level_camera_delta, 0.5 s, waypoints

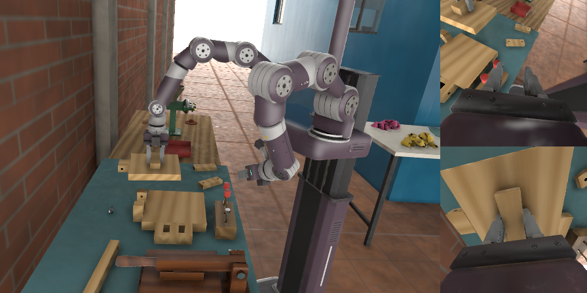R -209 548 1228, 0 100 0, 98 0 19, 40. L 147 482 1035, -37 51 78, 90 -1 44, 44. Base. Camera 683, 4 35 94, 99 -10 0

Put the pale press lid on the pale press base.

R605508337500510501461 L501500499500500500500 B500500500
